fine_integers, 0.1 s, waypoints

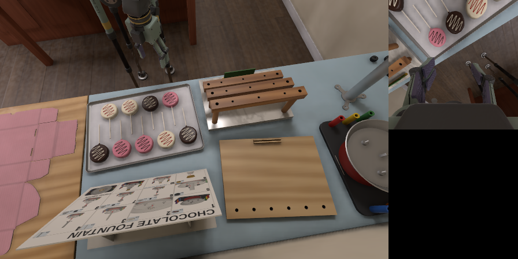R 633 154 183, 0 0 -100, -53 -85 0, 79. Base. Camera 1156 246 694, -40 2 -92, 14 99 -4
63282,15379,18257,-30212,8610,63,7877,0,0,0

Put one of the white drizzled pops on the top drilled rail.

71520,15193,14588,-31317,-2576,-44,7878,11,9,0
